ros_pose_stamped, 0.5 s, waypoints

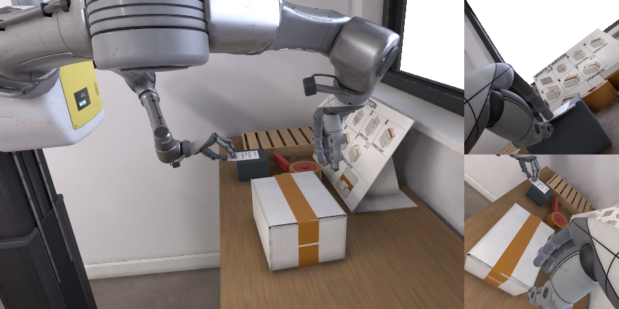R 638 -218 1081, 0 -9 -100, -4 100 -9, 30, tips 15 28 134, 25 73 135, 7 74 136, -11 74 131. L 458 337 881, 79 -1 -61, -61 1 -79, 3, tips 17 -40 134, 25 -59 136, 6 -60 136, -11 -56 132. Base. Camera 429 -822 1365, 3 92 -38, 99 -7 -9
right_pose: {position: {x: 0.6383, y: -0.2177, z: 1.0815}, orientation: {x: -0.018, y: 0.999, z: -0.044, w: 0.001}}
right_gripper: {position: 0.0298}
right_thumb: {thumb_x: 0.0148, thumb_y: 0.0277, thumb_z: 0.1339}
right_index: {index_x: 0.0246, index_y: 0.0734, index_z: 0.1351}
right_middle: {middle_x: 0.0066, middle_y: 0.0740, middle_z: 0.1356}
right_ring: {ring_x: -0.0111, ring_y: 0.0744, ring_z: 0.1315}
left_pose: {position: {x: 0.4583, y: 0.3368, z: 0.8805}, orientation: {x: -0.629, y: 0.640, z: -0.313, w: 0.311}}
left_gripper: {position: 0.0031}
left_thumb: {thumb_x: 0.0168, thumb_y: -0.0403, thumb_z: 0.1343}
left_index: {index_x: 0.0250, index_y: -0.0588, index_z: 0.1357}
left_middle: {middle_x: 0.0063, middle_y: -0.0604, middle_z: 0.1355}
left_ring: {ring_x: -0.0109, ring_y: -0.0564, ring_z: 0.1318}
base: {forward: 0.0000, left: 0.0000, turn_left: 0.000}

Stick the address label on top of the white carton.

right_pose: {position: {x: 0.6387, y: -0.2180, z: 1.0676}, orientation: {x: -0.018, y: 0.999, z: -0.044, w: 0.001}}
right_gripper: {position: 0.0300}
right_thumb: {thumb_x: 0.0147, thumb_y: 0.0274, thumb_z: 0.1339}
right_index: {index_x: 0.0244, index_y: 0.0734, index_z: 0.1355}
right_middle: {middle_x: 0.0066, middle_y: 0.0742, middle_z: 0.1357}
right_ring: {ring_x: -0.0111, ring_y: 0.0748, ring_z: 0.1315}
left_pose: {position: {x: 0.4465, y: 0.3352, z: 0.9352}, orientation: {x: -0.630, y: 0.641, z: -0.311, w: 0.308}}
left_gripper: {position: 0.0000}
left_thumb: {thumb_x: 0.0167, thumb_y: -0.0518, thumb_z: 0.1300}
left_index: {index_x: 0.0239, index_y: -0.0506, index_z: 0.1322}
left_middle: {middle_x: 0.0064, middle_y: -0.0546, middle_z: 0.1330}
left_ring: {ring_x: -0.0109, ring_y: -0.0522, ring_z: 0.1300}
